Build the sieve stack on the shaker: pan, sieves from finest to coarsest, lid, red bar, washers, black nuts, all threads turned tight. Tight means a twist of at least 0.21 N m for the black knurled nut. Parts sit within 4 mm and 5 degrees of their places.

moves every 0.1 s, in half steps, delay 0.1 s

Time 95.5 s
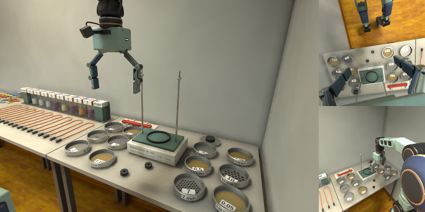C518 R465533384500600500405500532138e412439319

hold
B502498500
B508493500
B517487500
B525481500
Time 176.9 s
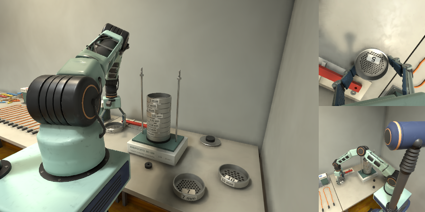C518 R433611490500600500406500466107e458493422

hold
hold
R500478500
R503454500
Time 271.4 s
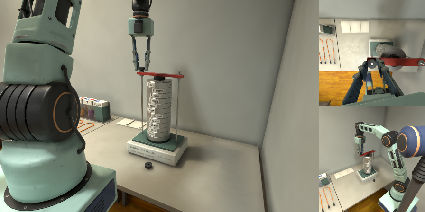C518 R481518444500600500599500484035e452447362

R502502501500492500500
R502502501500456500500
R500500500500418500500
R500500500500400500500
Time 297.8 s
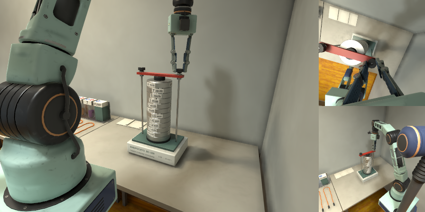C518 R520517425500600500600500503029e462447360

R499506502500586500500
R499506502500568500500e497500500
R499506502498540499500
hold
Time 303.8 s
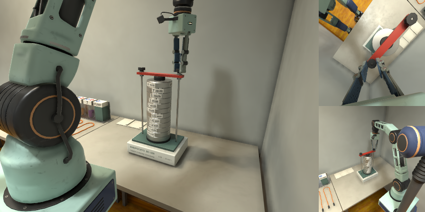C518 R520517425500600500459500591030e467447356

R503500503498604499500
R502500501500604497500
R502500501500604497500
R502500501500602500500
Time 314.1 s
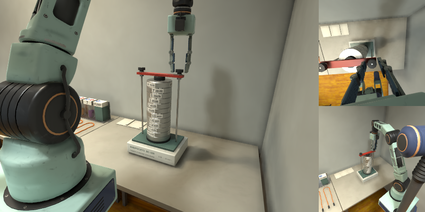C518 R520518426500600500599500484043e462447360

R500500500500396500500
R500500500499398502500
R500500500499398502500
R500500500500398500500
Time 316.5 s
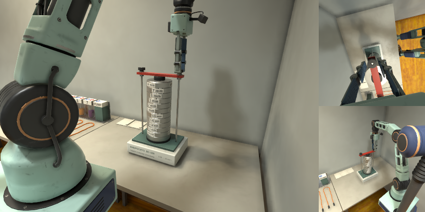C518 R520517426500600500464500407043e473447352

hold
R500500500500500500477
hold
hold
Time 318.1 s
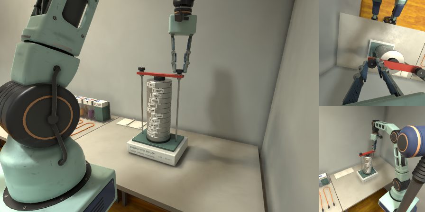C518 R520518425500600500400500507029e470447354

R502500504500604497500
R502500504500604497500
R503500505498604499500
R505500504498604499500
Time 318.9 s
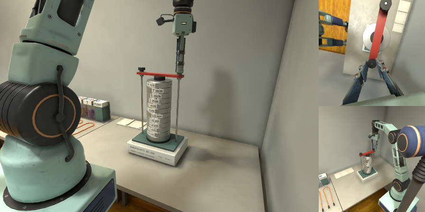C518 R520518425499600500507500600029e466447357

R503500503498604499500
R503500503498604499500
R503500503498604499500
R503500503500604500500
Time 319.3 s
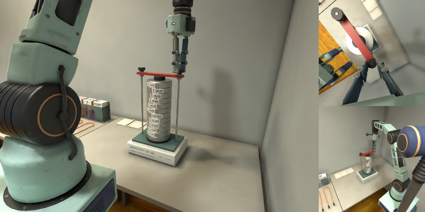C518 R520518425500600500575500566029e464447358

R502500501500606500500
R502500501500606500500
R502500501501602498500
R502500501501594498500
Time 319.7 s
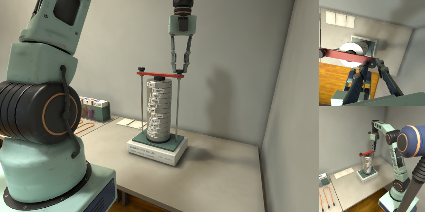C518 R520518425500600500600500493029e462447361

R502500501500580500500
R500500500498552499500
R499498502498522499500
hold
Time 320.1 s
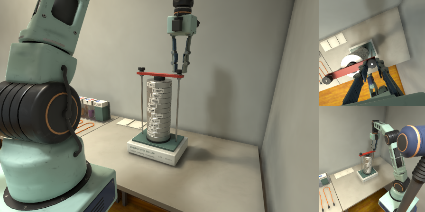C518 R520518425500600500584500445029e461448362

hold
R499498502500500500514
hold
hold
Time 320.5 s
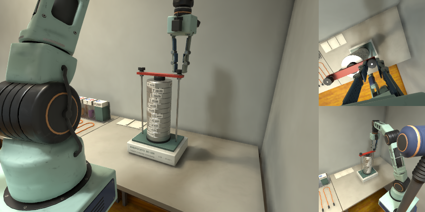C518 R520518426499600501583501444033e460448362

R501502498
R501502498498492499500
R501500498498456499500
R500500500500416500500
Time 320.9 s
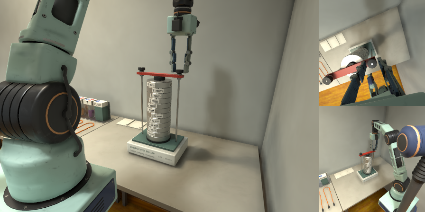C518 R520518425500600500587500451043e460448362

R500500500500400500500
R500500500500398500500
R500500500500396500500
R501500498499396502500
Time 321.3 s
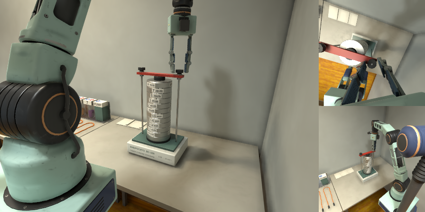C518 R520518426500600500597500523043e462447360

R501500498499396502500
R500500500502396501500
R500500500502396501500
R500500500500396500500
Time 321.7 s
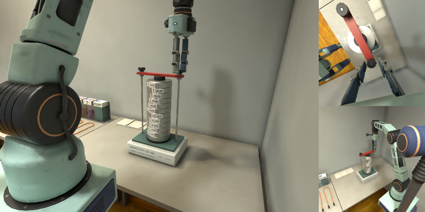C518 R520518425500600500552500586043e464447358

R502502501500396500500
R500500500500396500500
R501500498500396500500
R500500500500396500500
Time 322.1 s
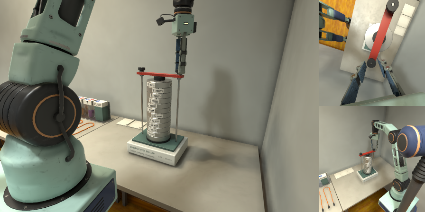C518 R520518425500600500475500597043e466447357

R500500500500396500500
R500500500500396500500
R500500500500396500500
R500500500500398500500
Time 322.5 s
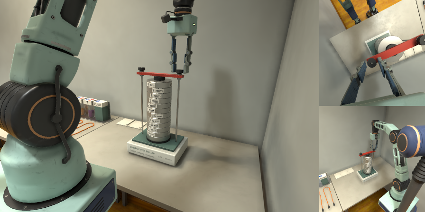C518 R520518426500600500413500550043e468447355

R500500500500396500500
R500500500500396500500
R500500500500396500500
R501500498500396500500
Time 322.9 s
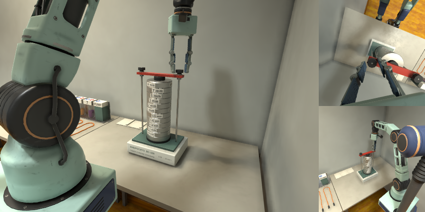C518 R520518426500600500404500473043e470447354

R500500500500398500500
R500500500500398500500
R500500500500396500500
R500500500500398500500
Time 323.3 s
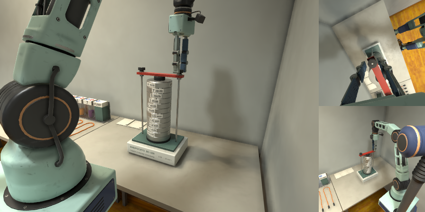C518 R520518425500600500451500413043e472447353

R500500500500416500500
R500500500500440500500
R500500500500468500500
hold
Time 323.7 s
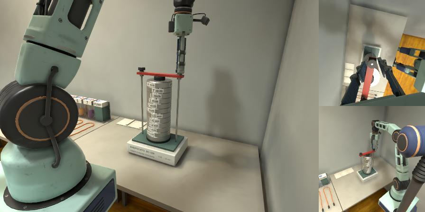C518 R520518426500600500506500400043e474447352

hold
R500500500500500500477
hold
hold
hold
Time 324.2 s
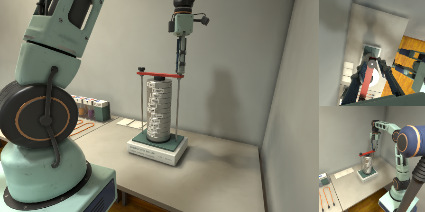C518 R520518426500600500507500400035e474447352

hold
hold
R500500500500508500500
R500500500500546500500
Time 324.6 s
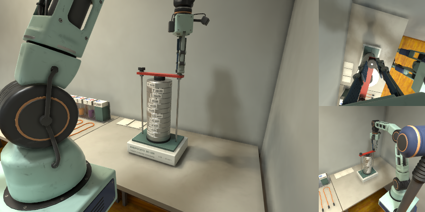C518 R520518425500600500507500400030e474447352

R499500502500586500500
R499500502500604500500
R500500503500608500500
R500500503500608500500
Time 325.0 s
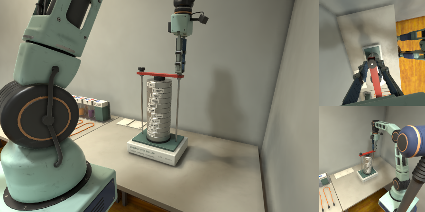C518 R520518425500600500455500411030e473447353

R500500503500608500500
R502500504500608500500
R500500506500608500500
R502500504500608500500
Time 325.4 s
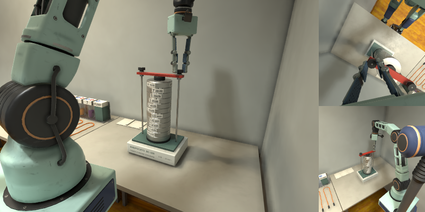C518 R520518425500600500404500472030e470447354

R502500504501608498500
R503500505501608498500
R503500505501608498500
R503500505500608497500
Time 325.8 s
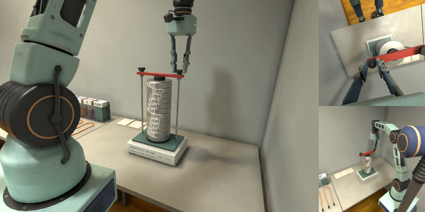C518 R520518425499600500414500552030e468447355

R505500504500608497500
R505500504500606497500
R505500504498608499500e499502504
R505500504500608500500
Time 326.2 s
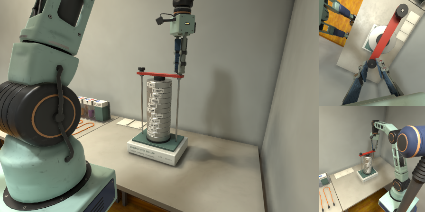C518 R520518425500600500479500598030e466447357

R506500502500608500500
R504500501500606497500
R504500501498608499500
R504500501498608499500
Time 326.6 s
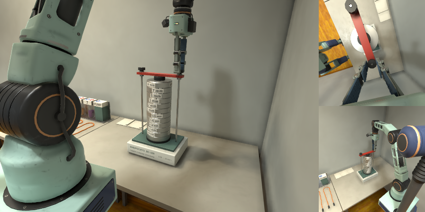C518 R520518425500600500557500582030e465447358

R504500501498606499500
R503500500501594498500
R503500500501582498500
R503500500500566500500
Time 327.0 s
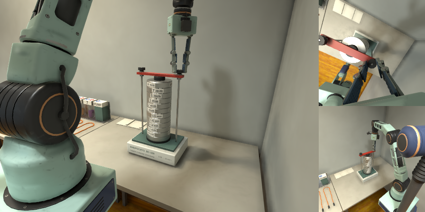C518 R520518426500600500598500520031e463447360

R502500501500548500500
R502500501498526499500
R501500498498510499500
hold
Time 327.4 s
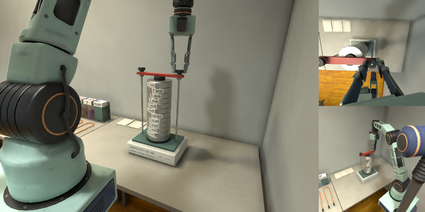C518 R520518426500600500599500485031e462448361

hold
hold
R500500500501518498500
R500500500501536498500
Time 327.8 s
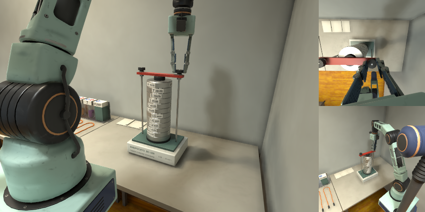C518 R520518426500600500598500482030e462448361

R500500500500542500500
R500500503500538500500
R500500500500524500500
hold
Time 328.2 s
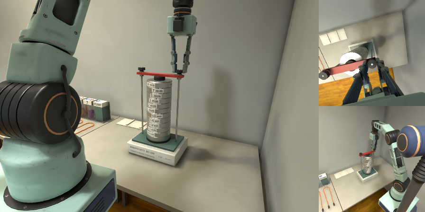C518 R520518426500600500590500457029e461448361

hold
hold
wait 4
R498502499500504500519
hold
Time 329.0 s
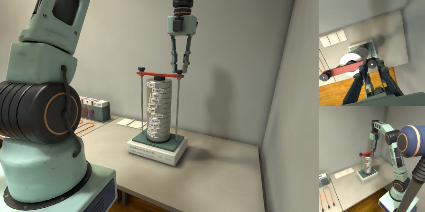C518 R520518426500600500589500455029e461448361

R499500502500502500500
hold
hold
hold
R501488498
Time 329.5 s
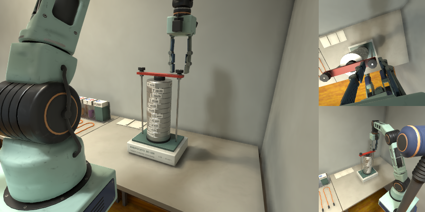C518 R520518426500600500589500454048e461448361

R500468500
R498456496500496500500
R496458489500490500500
R493462481500482500500
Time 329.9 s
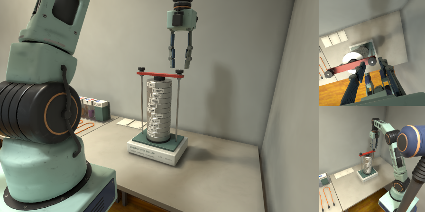C518 R520512425500600500589500455048e461447361

R486464470500472500500
R483468464499466502500
R482468463499464502500
R483470462500464500500
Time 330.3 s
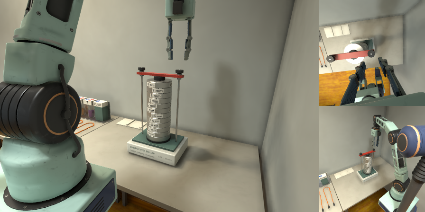C518 R517505419500600500596500473048e460444355

R483470462500466500500
R486474467500470500500
R490482478499478502500
R493490486499488502500
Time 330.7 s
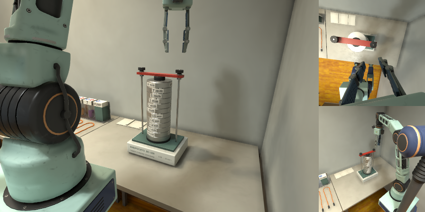C518 R514498411500600501600500499048e457441346

hold
hold
hold
hold
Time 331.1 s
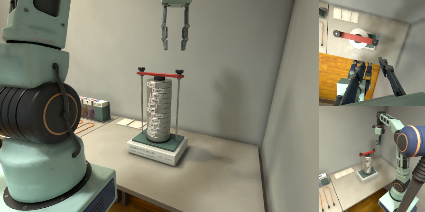C518 R513497410500600500600500504048e457441344

hold
hold
hold
hold
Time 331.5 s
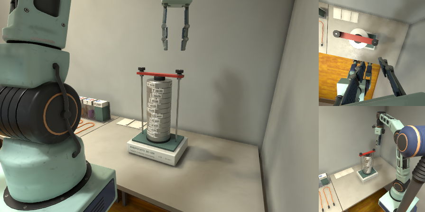C518 R513497410500600500600500504048e457441344

hold
hold
hold
hold
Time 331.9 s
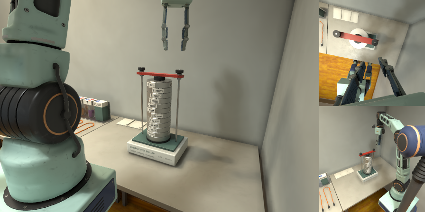C518 R513497410500600500600500504048e457441344

done
